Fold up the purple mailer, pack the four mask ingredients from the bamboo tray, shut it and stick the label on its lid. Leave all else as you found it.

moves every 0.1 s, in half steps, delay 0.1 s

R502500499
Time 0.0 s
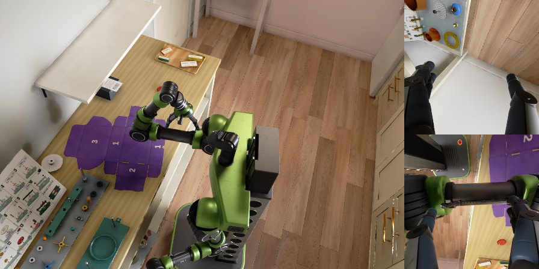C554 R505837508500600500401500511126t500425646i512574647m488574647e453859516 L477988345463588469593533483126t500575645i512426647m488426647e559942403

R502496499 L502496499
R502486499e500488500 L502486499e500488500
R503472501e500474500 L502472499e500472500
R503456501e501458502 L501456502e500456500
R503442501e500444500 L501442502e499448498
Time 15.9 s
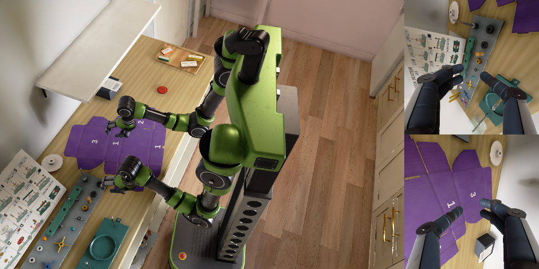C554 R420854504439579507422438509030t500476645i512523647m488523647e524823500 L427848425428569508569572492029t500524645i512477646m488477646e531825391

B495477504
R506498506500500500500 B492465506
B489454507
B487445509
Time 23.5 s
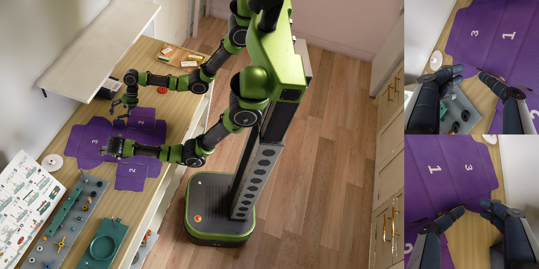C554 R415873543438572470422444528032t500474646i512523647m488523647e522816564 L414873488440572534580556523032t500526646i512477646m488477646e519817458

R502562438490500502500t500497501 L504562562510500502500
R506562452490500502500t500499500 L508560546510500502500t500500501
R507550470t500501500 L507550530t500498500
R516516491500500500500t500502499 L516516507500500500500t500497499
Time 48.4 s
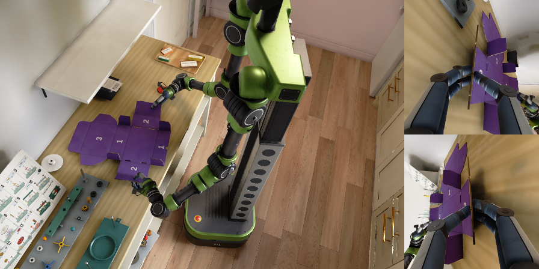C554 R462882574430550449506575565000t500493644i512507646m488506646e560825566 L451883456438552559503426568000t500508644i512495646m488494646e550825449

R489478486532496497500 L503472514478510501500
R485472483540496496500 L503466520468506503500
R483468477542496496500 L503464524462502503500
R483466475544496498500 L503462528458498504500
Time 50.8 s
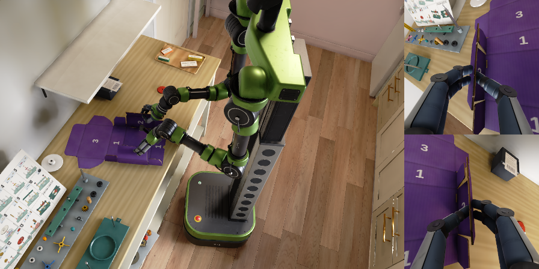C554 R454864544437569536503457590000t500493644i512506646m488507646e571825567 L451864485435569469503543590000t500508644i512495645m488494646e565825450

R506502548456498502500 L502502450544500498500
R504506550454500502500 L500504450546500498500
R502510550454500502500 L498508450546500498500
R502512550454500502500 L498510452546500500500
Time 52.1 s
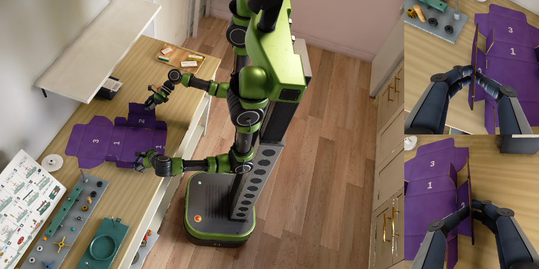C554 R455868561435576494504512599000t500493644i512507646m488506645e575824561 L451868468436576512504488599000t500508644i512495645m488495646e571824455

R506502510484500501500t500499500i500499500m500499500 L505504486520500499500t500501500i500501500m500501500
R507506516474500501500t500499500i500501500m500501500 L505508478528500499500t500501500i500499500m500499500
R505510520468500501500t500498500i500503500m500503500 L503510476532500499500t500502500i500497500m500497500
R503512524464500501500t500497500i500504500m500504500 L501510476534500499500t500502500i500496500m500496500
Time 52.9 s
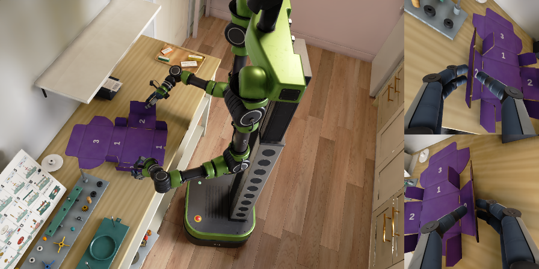C554 R456866567434570474504538592023t500479645i512519646m488519646e570825560 L451866462437570533504461592025t500522645i512481647m488480646e566825457

R510434508509502532500 L496426498493510472500
R515456475514504542500m500502500 L495446536489514462500t500501500i500498500
R520466447518506545500t500499500i500501500 L493460570486514458500
R531478419522510545500 L494476604484514459500
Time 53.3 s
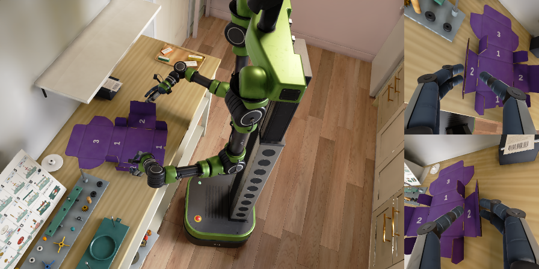C554 R457857567423560478500534594029t500477645i512523647m488522647e575824557 L450857463450580533504464593029t500524645i512477647m488477646e561825455

R540488400526512543500 L497492626483512461500
R550500394529512539500 L501508634481510465500
R554510400533512537500 L501522632479510467500
R553520424537512533500 L501542626477508469500
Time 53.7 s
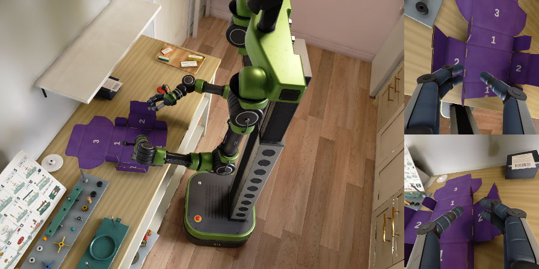C554 R462855551410543491500520598030t500476645i512523647m488523647e593820556 L450856482471592527503473596030t500524645i512477647m488477646e552825453

R552532450537512527500 L498564618475508471500
R557550480529510519500 L498580608475506473500
R564572496 L498590596475506475500
R560598504 L501602580473504479500
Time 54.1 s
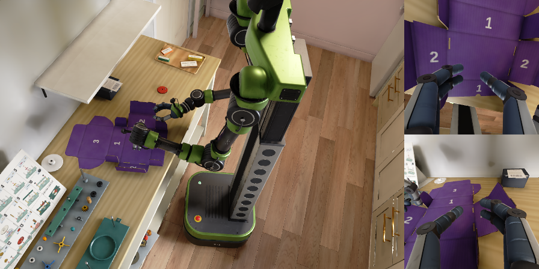C554 R471861544405530504504501600030t500476645i512523647m488523647e604815569 L450867501488598514503487599030t500524645i512477647m488477646e541824457

R548610502 L502610564475502483500
R530602499 L504598540482502489500
R516582495 L503574520
R506564492 L502542504
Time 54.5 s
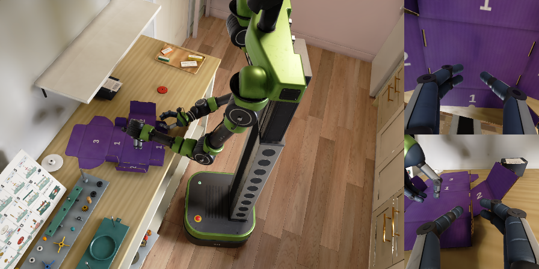C554 R478877544404529505505500600030t500476645i512523647m488523647e605815571 L450883511498600501504499600030t500524645i512477647m488477646e532821463

R504554492
R504536492
R504520496
hold
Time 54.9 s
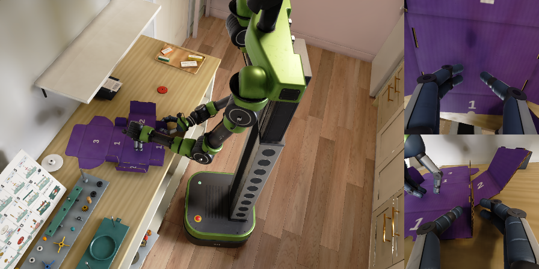C554 R478886543404529505505500600030t500476645i512523647m488523647e600817572 L450887511498600500505500600030t500524645i512477647m488477646e531821464

L502498500
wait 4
R500498498
hold
hold
hold
R504498498500498500500t500504500i500496500m500496500 L502506498
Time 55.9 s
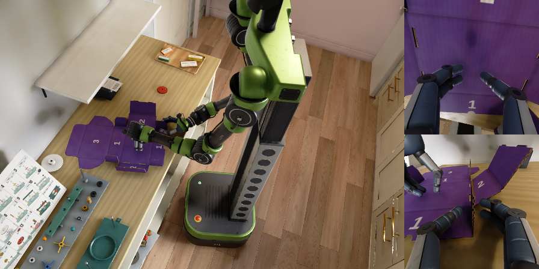C554 R478886543404529505505500600030t500476645i512523647m488523647e599817572 L450887511498600500505500600030t500524645i512477647m488477646e531821464

R506498498t500505500i500495500m500495500 L504512498
Ri500495500 L504516498
Rt500505500i500495500m500495500 L504518498
Rt500505500i500495500m500495500 L504518498
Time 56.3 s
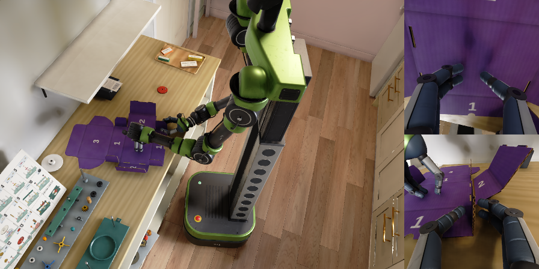C554 R478886543404529504504500600021t500480645i512519647m488519647e600817572 L450889511498600500504500600030t500524645i512477647m488477646e531821464

Rt500505500i500495500m500495500 L502518498
R502500500t500505500i500495500m500495500 L502520498
Rt500505500i500495500m500495500 L502520498498500498500
Rt500505500i500495500m500495500 Lm500500501
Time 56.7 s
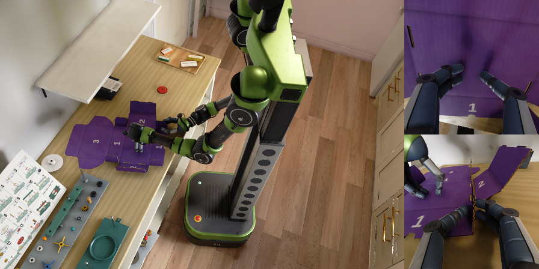C554 R479886543404529504504500600010t500486645i512513647m488513647e599817572 L450890511498600501504500600030t500524645i512477646m488477646e530820464

R498500498500500496500t500505500i500494500m500495500 Lt500498500i500502500
R492494496497498484500t500505500i500494500m500495500 Lt500495499i500504499m500503500
R488486496497498470500t500505500i500494500m500495500 Lt500492498i500506499m500505499
R482480499498500458500t500505498i500495498m500496498
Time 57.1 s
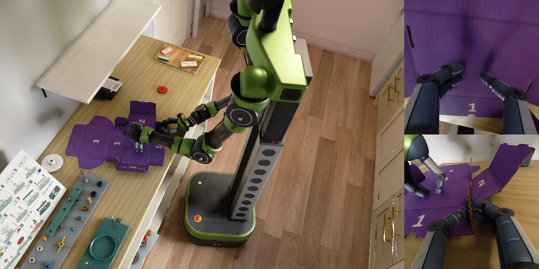C554 R479886542406533503503500600000t500491646i512508647m488509647e600817572 L450890511498600500504500600029t500523645i512478646m488477646e530820464

R478478501498500452500t500517491i500487493m500486493 Li500504499
R476478503500502450500t500527482i500479487m500478487 L504516498t500498500m500505500
R474480505498502450500t500528480i500477486m500475485 Lt500501501i500500501m500503501
R474480505500502450500t500528481i500476487m500474486 Lt500502501i500499501m500502501
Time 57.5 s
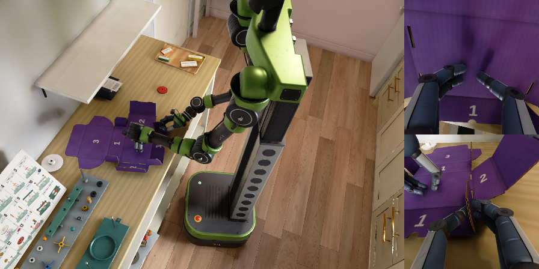C554 R476883542417556502503501600000t500493645i512507646m488508647e601817570 L450890511498600499504501600020t500517643i512482645m488478645e530820464

R472480503498502450500 Lt500503501i500498501m500501501
R474482503498500450500t500527482 L506516498t500504501i500497501
R472482501498500450500m500474485 Lm500500501
R472484501498500450500 Lt500504502
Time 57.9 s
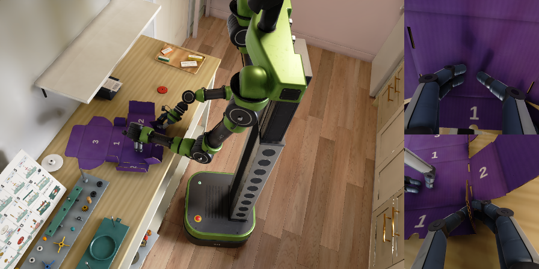C554 R472881543438578502504501600000t500494644i512506646m488508647e592820567 L450890511498600499504501600020t500518643i512482645m488479645e530820464

R470488501498500450500 Lt500505502m500499502
R470490501498500450500 Li500496502
R470492501498500448500
R468496501498500448500
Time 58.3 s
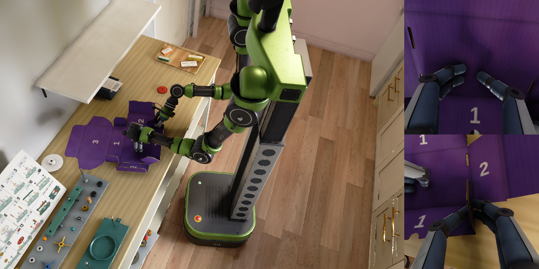C554 R469880543461592501504500600000t500494644i512506646m488508646e577824565 L450890511498600500504501600021t500519644i512482645m488480645e530820464

R468498501498500448500 Li500496501
R468500499498500448500
R472502499498500452500
R478502499499498464500
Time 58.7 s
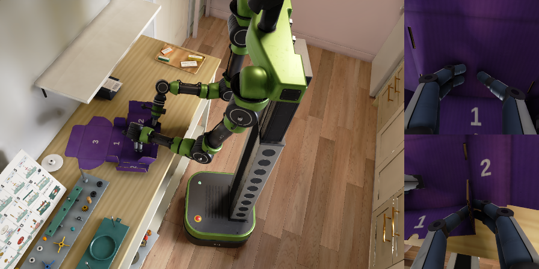C554 R464880543488599501505500600000t500494644i512506646m488508646e558825564 L450890511498600500504501600021t500519644i512481645m488480645e530820464

R488502500
hold
hold
hold
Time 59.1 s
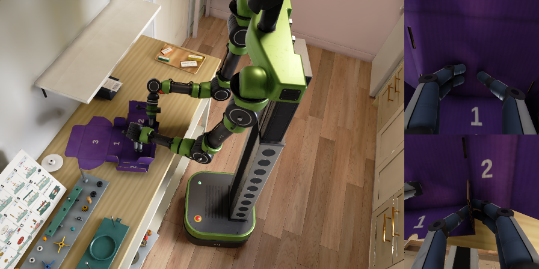C554 R463880543497600500504500600000t500494644i512507646m488508646e552825564 L450890511498600500504500600021t500519644i512481645m488480645e530820464

R500500498498500500500t500521488i500482492m500480490
R500498498t500507496i500494497m500493497
R500496498t500499500i500501500m500501500
Rt500498500i500502500m500502500
R498494498t500497500i500503500m500503500
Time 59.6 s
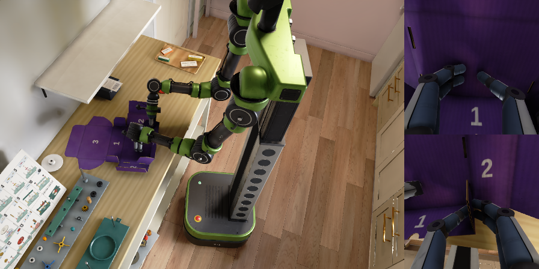C554 R463880543497600500504500600000t500492645i512508646m488509647e552825564 L450890511498600500504501600021t500519644i512481645m488480645e530820464

R492496500t500497500i500504500m500504500
R458500504500500502500t500487500i500513500m500512500
R416506507500500504500t500488501
R382508508500500506500
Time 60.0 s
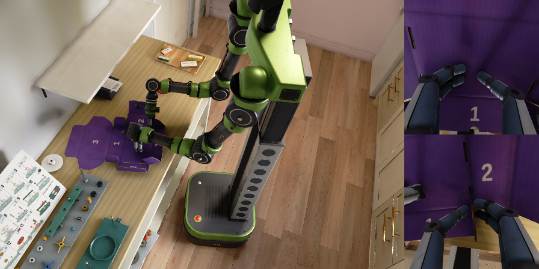C554 R458880544496600500504500600019t500481645i512518646m488518647e547824564 L450890511498600500504501600021t500519644i512481645m488480645e530820464

R366510509500500506500
R364508509500500506500t500498500
R364506507500500508500
R364500505500500508500
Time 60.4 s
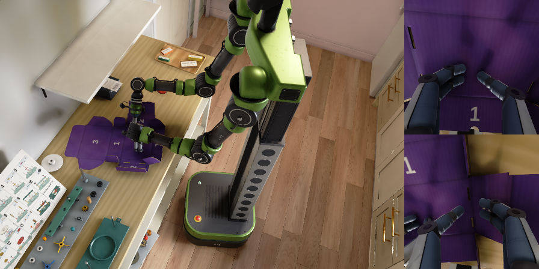C554 R436882545493600500504501600028t500477645i512522646m488522647e526818564 L450890511498600500504501600021t500519644i512481645m488480645e530820464

R372496501500500508500
R408492499
R450494500
hold
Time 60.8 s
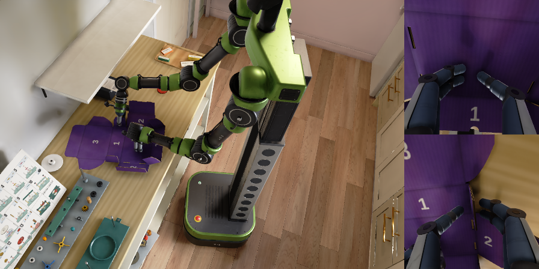C554 R420881545491600500504501600028t500477645i512522646m488522647e512811564 L450890511499600500504501600021t500519644i512481645m488480645e530820464

hold
hold
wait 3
R500502500
hold
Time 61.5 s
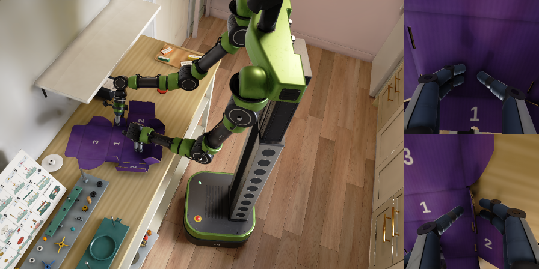C554 R419881545490599500504501600028t500477645i512522646m488522647e510809564 L450890511498600500504500600021t500519644i512481645m488480645e530820464

hold
hold
Rt500504500i500496500m500495500
hold
Rt500504500i500496500m500495500
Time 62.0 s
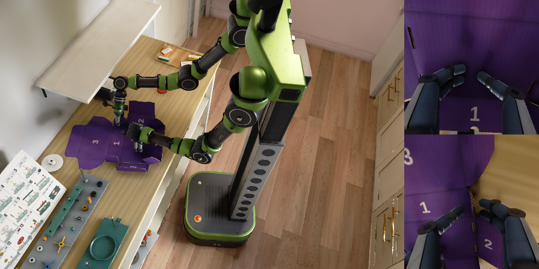C554 R418881545490599500504501600025t500479645i512521646m488520647e510809564 L450890511498600500504501600021t500519644i512481645m488480645e530820464

Rt500504500i500496500m500494500
Rt500504500i500496500m500495500
Rt500504500i500496500m500494500
Rt500504500i500496500m500494500
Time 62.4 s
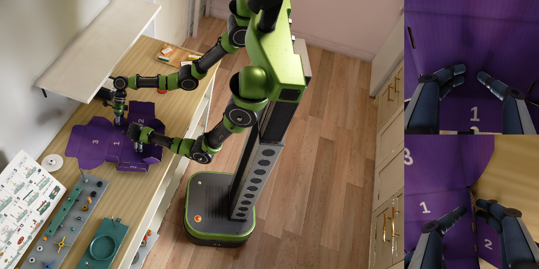C554 R418881545490599500504501600014t500483645i512516646m488514647e510809564 L450890511498600500504501600021t500519644i512481645m488480645e530820464

Rt500504500i500496500m500494500
Rt500504500i500496500m500494499
Rt500504500i500496500m500494499
Rt500504500i500495500
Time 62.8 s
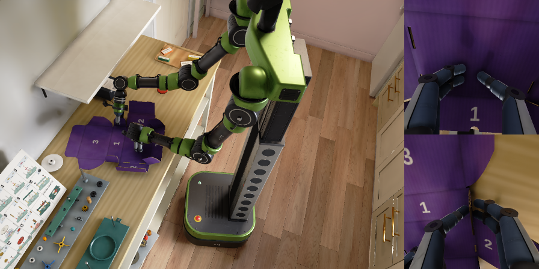C554 R418881545490599500504501600005t500488645i512512646m488508647e510809564 L450890511498600500504501600021t500519644i512481645m488480645e530820464

Rt500502500m500499500
Rt500499500i500495500
Rt500501500i500499500m500498500
Rt500513494i500492496m500489495
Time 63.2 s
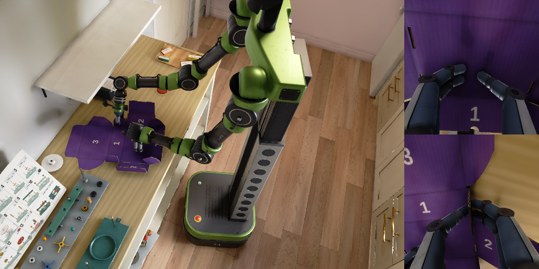C554 R418881545490599500504501600001t500489646i512507647m488507647e510809564 L450890511498600500504501600021t500519644i512481645m488480645e530820464

Rt500524486i500484491m500481490
R500498500500500502500t500530480i500478487m500475485
R502494500500498512500t500528482
R504492500503496522500
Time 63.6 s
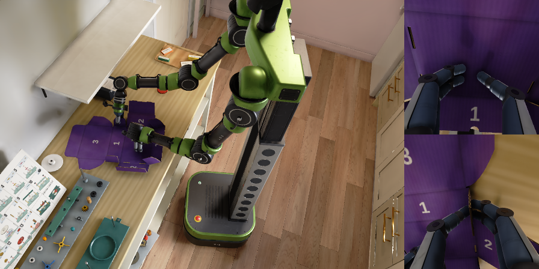C554 R418882545489599500504500600000t500492644i512506645m488506646e510810564 L450890511498600500504501600021t500519644i512481645m488480645e530820464

R510488500503496534500
R516486499502498540500
R522484499502500546500
R526486499500500548500
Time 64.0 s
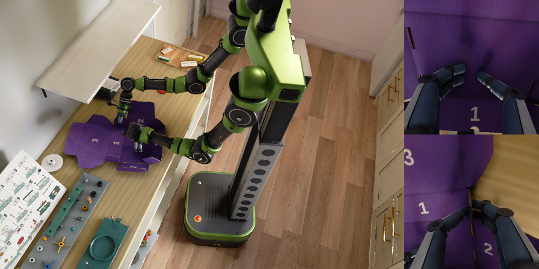C554 R420881545473596501502500600000t500492644i512506646m488506646e519815563 L450890511498600500504501600021t500519644i512481645m488480645e530820464

R528486499500500548500
R528490499500500548500
R530492499502500548500
R532494497502500546500
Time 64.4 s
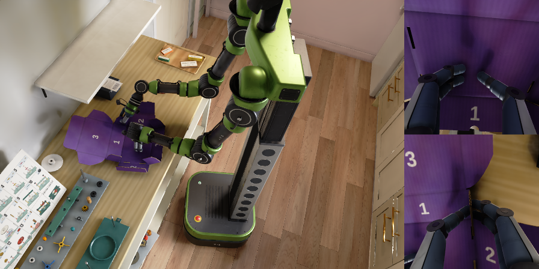C554 R423879545448586501502500600000t500492644i512506646m488505646e536822564 L450890511498600500504500600021t500519644i512481645m488480645e530820464

R540494496501500538500
R548496498501500530500
R560502498
R568512495
